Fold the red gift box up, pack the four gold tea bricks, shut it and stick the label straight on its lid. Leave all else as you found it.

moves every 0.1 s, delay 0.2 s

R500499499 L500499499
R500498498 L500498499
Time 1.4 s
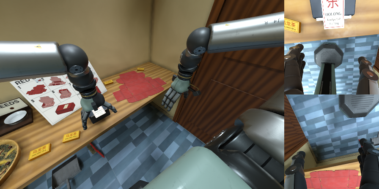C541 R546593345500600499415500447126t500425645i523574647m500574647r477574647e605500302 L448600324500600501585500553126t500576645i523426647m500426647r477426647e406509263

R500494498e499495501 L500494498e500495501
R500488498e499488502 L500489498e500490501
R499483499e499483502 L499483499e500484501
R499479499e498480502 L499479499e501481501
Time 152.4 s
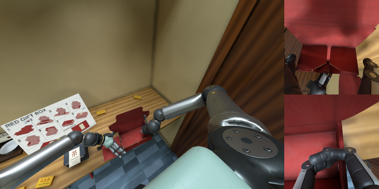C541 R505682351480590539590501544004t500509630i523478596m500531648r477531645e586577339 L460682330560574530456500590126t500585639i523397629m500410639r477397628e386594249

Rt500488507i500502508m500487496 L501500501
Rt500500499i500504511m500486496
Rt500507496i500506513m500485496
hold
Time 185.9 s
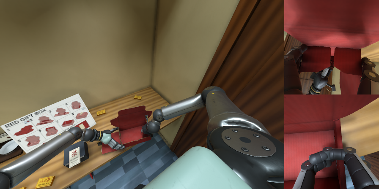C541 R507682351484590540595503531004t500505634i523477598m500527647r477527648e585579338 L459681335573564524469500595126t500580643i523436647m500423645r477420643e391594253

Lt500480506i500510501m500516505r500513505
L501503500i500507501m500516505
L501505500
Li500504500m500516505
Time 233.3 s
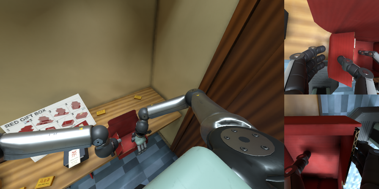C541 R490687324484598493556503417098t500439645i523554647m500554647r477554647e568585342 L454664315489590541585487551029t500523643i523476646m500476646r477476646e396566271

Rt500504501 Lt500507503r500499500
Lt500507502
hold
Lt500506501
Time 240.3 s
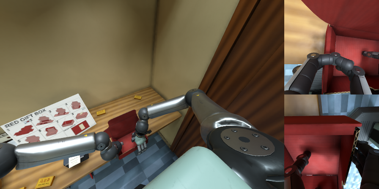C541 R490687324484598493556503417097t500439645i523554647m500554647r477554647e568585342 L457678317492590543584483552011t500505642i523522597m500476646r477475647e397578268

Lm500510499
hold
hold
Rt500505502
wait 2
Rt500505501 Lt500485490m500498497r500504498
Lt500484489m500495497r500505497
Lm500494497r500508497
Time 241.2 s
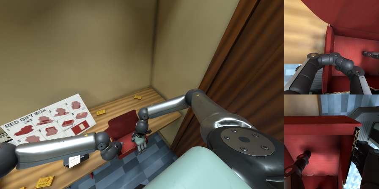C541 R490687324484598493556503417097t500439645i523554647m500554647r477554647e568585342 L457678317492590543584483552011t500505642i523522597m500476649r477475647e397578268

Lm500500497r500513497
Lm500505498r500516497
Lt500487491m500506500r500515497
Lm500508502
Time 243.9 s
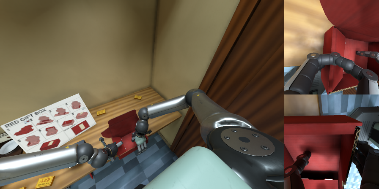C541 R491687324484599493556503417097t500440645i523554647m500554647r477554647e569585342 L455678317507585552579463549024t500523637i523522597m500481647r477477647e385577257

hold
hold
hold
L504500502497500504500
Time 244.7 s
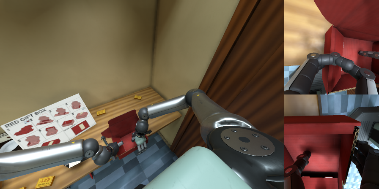C541 R491687324484599493556503417098t500439645i523554647m500554647r477554647e569585342 L456678317500588547582473550022t500520639i523522597m500481647r477479647e389577262

L501504500491499515500
Rt500504501 L500504499491499514500m500501500
L500503499492500513500m500503501r500501501
L499502499495500508500m500504501r500502502e524498512
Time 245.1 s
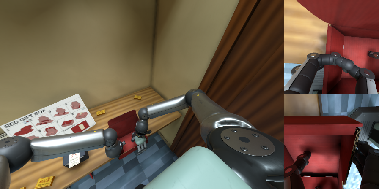C541 R490687324484598493556503417097t500440645i523554647m500554647r477554647e568585342 L456679317478591534585500552029t500520639i523522597m500473645r477475644e408578275

hold
hold
R499500500500500500500
L499500500
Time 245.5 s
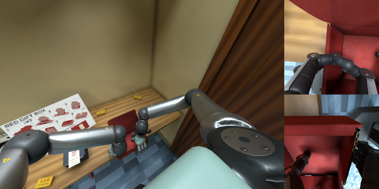C541 R490687324484598493556503417098t500439645i523554647m500554647r477554647e568585342 L456680317472591531585509552025t500520639i523522597m500477646r477477646e414578278

R499500499
Rt500501500 Lt500500501
Rt500501500 Lt500499501m500501500
Rt500501500 Lm500502500r500501500
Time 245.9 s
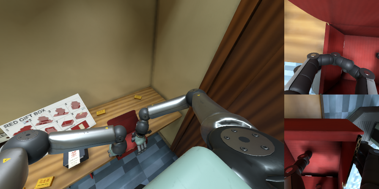C541 R490687324483598494556505417095t500442646i523554647m500554647r477554647e569585341 L456680316472591530585509552026t500520639i523522597m500476647r477477647e415577277

R502504497496500497500 L501500499m500503500r500502500
R504508497493500495500t500501500 L502501498m500504499e504496503
R505510497493500495500 Lt500499500m500505499r500503500e504495503
R504511497 Lm500506499r500504500
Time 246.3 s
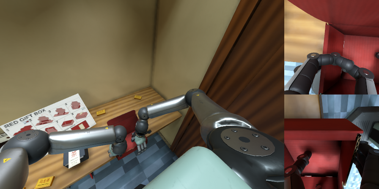C541 R490687324485598492556502417096t500440645i523554647m500554647r477554647e568585342 L456680316472591531585509552025t500519640i523522597m500476647r477476647e415578278

Lm500506498
Rt500505501
Rt500506502
Rt500507502 L501500500t500502502m500501500r500501499
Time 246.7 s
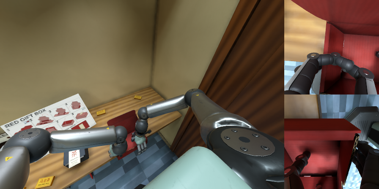C541 R490687324485598491556501417098t500439644i523554647m500554647r477554647e568585342 L456680316472591530585509552024t500520640i523522597m500478647r477478647e416576279

Lt500489504m500502500r500502498
Rt500507502 Lt500489504m500504500r500503498
Rt500508502 Lm500506500r500505498
Lm500508499r500507498
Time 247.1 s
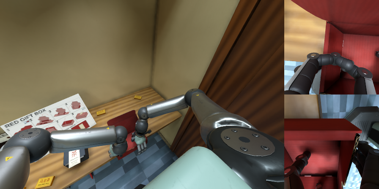C541 R490687324485598491556501417098t500439644i523554647m500554647r477554647e568585342 L457680316472591530585509552021t500516644i523522597m500477647r477477647e416577279

Lm500510498r500509498
Rt500509503 Lm500511496r500511498
hold
hold
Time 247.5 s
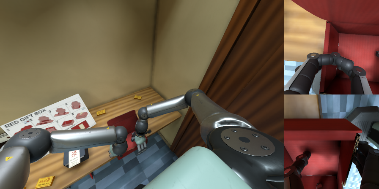C541 R490687324485598491556502417097t500440644i523554647m500554647r477554647e568585342 L456680316472591530585509552016t500513645i523522597m500479647r477479647e416577279

Rt500509502 Lm500500499r500499500
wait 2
Rt500509502 Lm500504498r500503499
Lt500496499m500506498r500505499
Lt500479487m500512498r500510498
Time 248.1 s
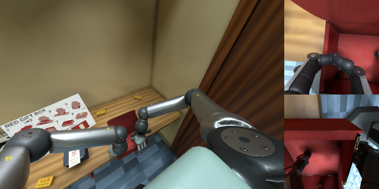C541 R490687324485598492556502417096t500440645i523554647m500554647r477554647e568585342 L457680316472591530585509552018t500512645i523522597m500476647r477476647e416577279

Lm500513498r500514497
hold
Lm500514498r500515497
Lm500516496r500516496
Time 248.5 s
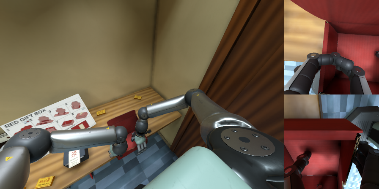C541 R490687324485598491556502417096t500440645i523554647m500554647r477554647e568585342 L457680316472591530585509552013t500507642i523522597m500476647r477477647e416577279

Lm500517495r500517495
hold
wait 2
L499500500503500496500
L499499500505500493500
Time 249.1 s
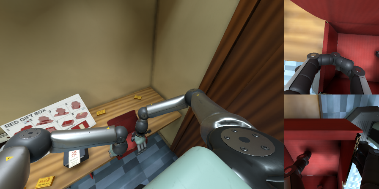C541 R490687324485598491556502417096t500440645i523554647m500554647r477554647e568585342 L457680316472591530585509552012t500507642i523522597m500477648r477477648e416577279

L499498500505500491500
L499498500505500491500
Rt500509503 L500498500505499492500
L500498501505499493500
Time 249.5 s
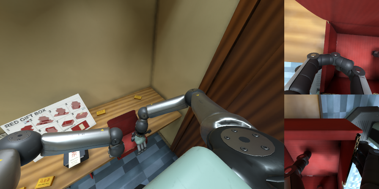C541 R490687324485598492556502417096t500440645i523554647m500554647r477554647e568585342 L456680316480591535586498552012t500507642i523522597m500477648r477477648e407576275

hold
Rt500509502 L501499501
hold
hold
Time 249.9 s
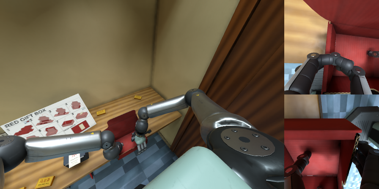C541 R490687324485598492556502417097t500440646i523554647m500554647r477554647e568585342 L456679316486591540585490552012t500507642i523522597m500478648r477477648e402576273

Lt500516500m500497500r500497500
Lt500513498m500496500r500496500
Lt500511496m500494500r500495500
Rt500508501 Lt500512496
Lt500515498m500501500r500501500
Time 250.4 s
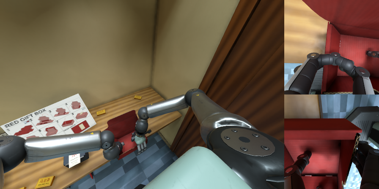C541 R490687324484598492556502417096t500440646i523554647m500554647r477554647e568585342 L456679316487591540585489552026t500517640i523522597m500473648r477472648e402576272

Lt500521501m500504500r500505500
Lt500521504m500506500r500509500
hold
hold
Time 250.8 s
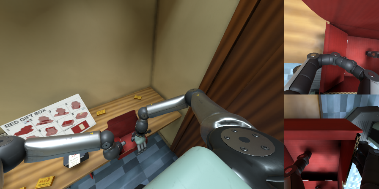C541 R490687324485598492556502417096t500441645i523554647m500554647r477554647e568585342 L456679316487591540585489552041t500532639i523522597m500473648r477472648e402576272

Lt500503501m500501499r500501499
Lt500500502
Lt500499502r500500497
Lt500498502r500502497
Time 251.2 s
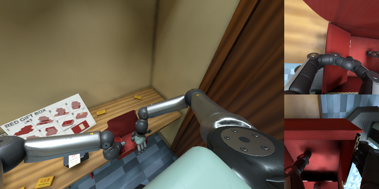C541 R490687324485598492556502417096t500440645i523554647m500554647r477554647e568585342 L456679316487591540585489552050t500543642i523522597m500476647r477474648e402576272

L500495501501500498500m500502500r500503498
L500490501502500496500t500499501m500503500r500504500
L499487501503500494500
L499486500504500493500
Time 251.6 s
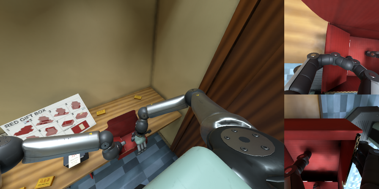C541 R490687324485598492556502417096t500440645i523554647m500554647r477554647e568585342 L456677316489590541584486552050t500542644i523522597m500475648r477473646e400574271

L499484499
Rt500507502 L499484499
L499486499m500501500r500502501
L499489500500500501500r500503501
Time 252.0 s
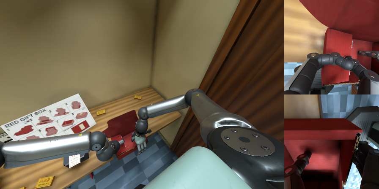C541 R491687324485598492556502417096t500440645i523554647m500554647r477554647e568585342 L456672316495589545583479551048t500542645i523522597m500476648r477474647e395572268

Lr500504501
L500499500499500501500r500506500
L499500500r500506499
Lr500505498
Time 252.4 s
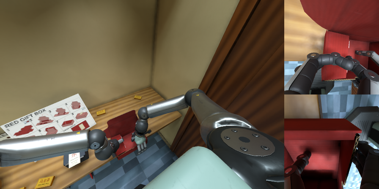C541 R490687324485598492556502417097t500440645i523554647m500554647r477554647e568585342 L456668316494589544584480551047t500542645i523522597m500477648r477475649e394569268

R500500500500500500500 L500500500r500504497
Lr500501497
Rt500504501 Lr500497498
Rt500500499 Lr500493500
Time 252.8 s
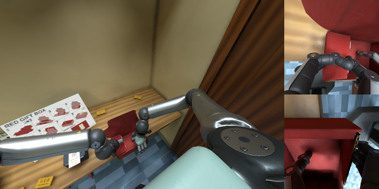C541 R490686324483598494556504417092t500445646i523554647m500554647r477554647e569585341 L456668316494590544584481551047t500542645i523522597m500477648r477479646e395569268

Rt500499499 Lr500491502
Lr500494503
Rt500499499 Lr500501503
Lr500507502
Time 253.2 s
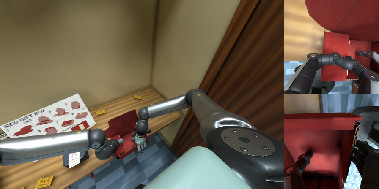C541 R490687324484598492556503417093t500443645i523554647m500554647r477554647e569585341 L456668316494590544584481551047t500542645i523522597m500477648r477470647e395569268

R501502498498500499500 Lr500509502
R503507497496500497500 Lr500512500
R504511497495499496500 Lr500511498
R504512497495499496500 Lr500507497
